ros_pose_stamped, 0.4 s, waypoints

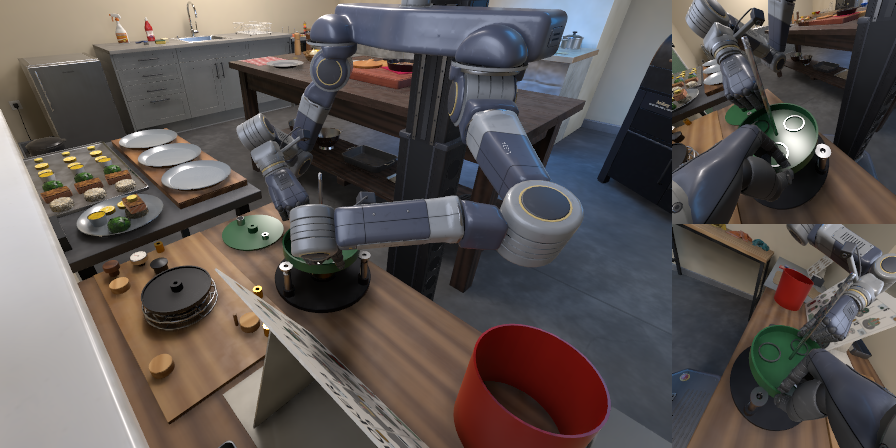R 321 -46 111, -21 6 -98, 25 97 1, 0, tips 15 41 124, 17 52 126, 6 45 63, -10 43 56, -22 42 51. L 365 121 111, -41 12 -90, 24 97 1, 0, tips 16 -41 122, 17 -53 123, 6 -45 63, -10 -42 56, -22 -42 51. Base. Camera 741 526 582, -56 -61 -56, -74 67 0
right_pose: {position: {x: 0.3208, y: -0.0463, z: 0.1111}, orientation: {x: -0.124, y: -0.986, z: -0.019, w: 0.110}}
right_gripper: {position: 0.0000}
right_thumb: {thumb_x: 0.0151, thumb_y: 0.0407, thumb_z: 0.1242}
right_index: {index_x: 0.0165, index_y: 0.0518, index_z: 0.1257}
right_middle: {middle_x: 0.0063, middle_y: 0.0452, middle_z: 0.0627}
right_ring: {ring_x: -0.0101, ring_y: 0.0427, ring_z: 0.0557}
right_little: {little_x: -0.0220, little_y: 0.0421, little_z: 0.0505}
left_pose: {position: {x: 0.3650, y: 0.1208, z: 0.1113}, orientation: {x: -0.118, y: -0.969, z: -0.034, w: 0.217}}
left_gripper: {position: 0.0000}
left_thumb: {thumb_x: 0.0156, thumb_y: -0.0412, thumb_z: 0.1224}
left_index: {index_x: 0.0167, index_y: -0.0529, index_z: 0.1233}
left_middle: {middle_x: 0.0064, middle_y: -0.0448, middle_z: 0.0630}
left_ring: {ring_x: -0.0103, ring_y: -0.0419, ring_z: 0.0560}
left_little: {little_x: -0.0218, little_y: -0.0416, little_z: 0.0509}
base: {forward: 0.0000, left: 0.0000, turn_left: 0.000}

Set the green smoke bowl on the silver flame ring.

right_pose: {position: {x: 0.3209, y: -0.0468, z: 0.1022}, orientation: {x: -0.124, y: -0.986, z: -0.018, w: 0.110}}
right_thumb: {thumb_x: 0.0192, thumb_y: 0.0690, thumb_z: 0.1112}
right_index: {index_x: 0.0226, index_y: 0.0235, index_z: 0.1115}
right_middle: {middle_x: 0.0063, middle_y: 0.0445, middle_z: 0.0625}
right_ring: {ring_x: -0.0106, ring_y: 0.0422, ring_z: 0.0564}
right_little: {little_x: -0.0216, little_y: 0.0421, little_z: 0.0504}
left_pose: {position: {x: 0.3649, y: 0.1213, z: 0.1031}, orientation: {x: -0.118, y: -0.968, z: -0.035, w: 0.217}}
left_thumb: {thumb_x: 0.0187, thumb_y: -0.0618, thumb_z: 0.1129}
left_index: {index_x: 0.0208, index_y: -0.0327, index_z: 0.1130}
left_middle: {middle_x: 0.0064, middle_y: -0.0448, middle_z: 0.0628}
left_ring: {ring_x: -0.0106, ring_y: -0.0422, ring_z: 0.0557}
left_little: {little_x: -0.0214, little_y: -0.0415, little_z: 0.0508}
base: {forward: -0.0002, left: 0.0000, turn_left: 0.000}
